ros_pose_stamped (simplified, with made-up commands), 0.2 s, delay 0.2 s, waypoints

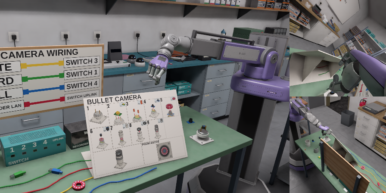R 741 -310 254, 31 -11 -94, 90 35 26, 15, tips 17 24 104, 17 71 106, 6 37 87, -9 31 78, -18 32 71. Base. Camera 1721 190 604, -82 -46 -35, -51 86 8
pose: {position: {x: 0.7410, y: -0.3102, z: 0.2543}, orientation: {x: 0.570, y: 0.804, z: 0.044, w: 0.161}}
gripper: {position: 0.0154}
thumb: {thumb_x: 0.0168, thumb_y: 0.0236, thumb_z: 0.1045}
index: {index_x: 0.0173, index_y: 0.0713, index_z: 0.1056}
middle: {middle_x: 0.0058, middle_y: 0.0366, middle_z: 0.0870}
ring: {ring_x: -0.0086, ring_y: 0.0311, ring_z: 0.0784}
little: {little_x: -0.0185, little_y: 0.0323, little_z: 0.0706}
base: {forward: 0.0000, left: 0.0000, turn_left: 0.000}

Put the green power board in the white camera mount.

pose: {position: {x: 0.7149, y: -0.3855, z: 0.1766}, orientation: {x: 0.348, y: 0.923, z: -0.007, w: 0.167}}
gripper: {position: 0.0067}
thumb: {thumb_x: 0.0176, thumb_y: 0.0310, thumb_z: 0.1022}
index: {index_x: 0.0185, index_y: 0.0618, index_z: 0.1021}
middle: {middle_x: 0.0067, middle_y: 0.0352, middle_z: 0.0846}
ring: {ring_x: -0.0086, ring_y: 0.0306, ring_z: 0.0765}
little: {little_x: -0.0177, little_y: 0.0320, little_z: 0.0691}
base: {forward: -0.0001, left: -0.0004, turn_left: 0.000}
